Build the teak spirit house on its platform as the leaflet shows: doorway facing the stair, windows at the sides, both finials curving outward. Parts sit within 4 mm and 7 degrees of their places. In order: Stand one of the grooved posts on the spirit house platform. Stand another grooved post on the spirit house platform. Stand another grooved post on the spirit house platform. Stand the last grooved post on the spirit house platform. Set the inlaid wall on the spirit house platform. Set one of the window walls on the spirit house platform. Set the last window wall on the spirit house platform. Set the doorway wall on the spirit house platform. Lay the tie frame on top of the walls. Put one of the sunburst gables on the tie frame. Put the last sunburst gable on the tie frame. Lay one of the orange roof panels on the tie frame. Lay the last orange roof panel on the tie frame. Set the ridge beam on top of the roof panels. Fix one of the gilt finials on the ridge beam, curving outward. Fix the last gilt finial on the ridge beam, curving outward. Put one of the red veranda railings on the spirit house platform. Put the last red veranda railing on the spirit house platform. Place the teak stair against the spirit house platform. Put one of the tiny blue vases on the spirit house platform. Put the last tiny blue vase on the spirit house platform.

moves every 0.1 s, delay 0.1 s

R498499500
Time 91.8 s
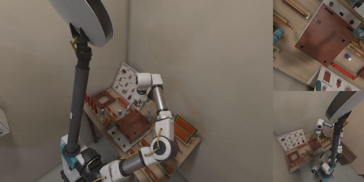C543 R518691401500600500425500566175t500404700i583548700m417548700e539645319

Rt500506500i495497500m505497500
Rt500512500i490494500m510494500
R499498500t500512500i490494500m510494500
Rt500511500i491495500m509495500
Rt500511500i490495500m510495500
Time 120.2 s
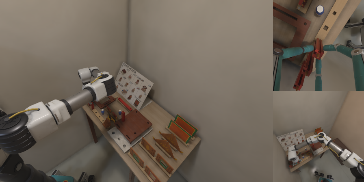C543 R418726452500600500426500433024t500482700i515509700m484510700e467618386

Rt500506500i499500500m500499500
Rt500502499i497498499m503498499
Rt500504497i491495496m510495496
Rt500507497i485491494m516493495
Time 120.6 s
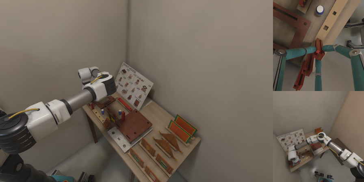C543 R418726452500600500426500433020t500486700i514508700m484509700e467618386

Rt500508497i485493494m514494495
R499495499t500507498i486495495
R500488499i485495495m513495496
R501481500
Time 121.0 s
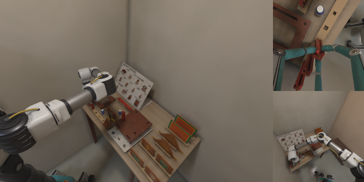C543 R418726452500600500426500433017t500487698i514507699m486507699e468618386

R502475499i486495495m514496495
R510471497500505500500
R523465495500511500500
R538463493500518500500e527481478
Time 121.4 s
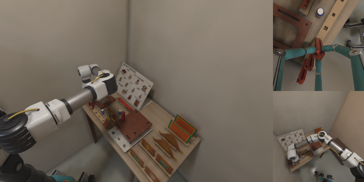C543 R420718452500600500424500435017t500487698i514507699m486508699e471614383

R550463491500523500500i486496496m514496496e531481473
R556466490500527500500
R559469489500528500500
R560472490500529501500t500505499i484496495
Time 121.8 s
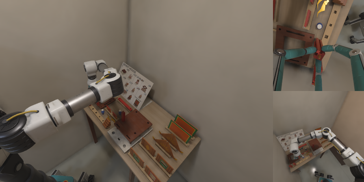C543 R437706449500600501410501457017t500488698i514507700m486509699e482608373

R562474489500530501500
R563478489499530500500
R564481489499530500500
R564485490500531500500e518497472
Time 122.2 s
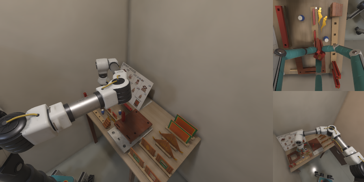C543 R458698445499600501400499490017t500488699i513508700m486509699e490606361

R565489489500531500500e516496473
R565493488500531500500t500503499m515497495
R566497488500531500500
R566501489500531500500
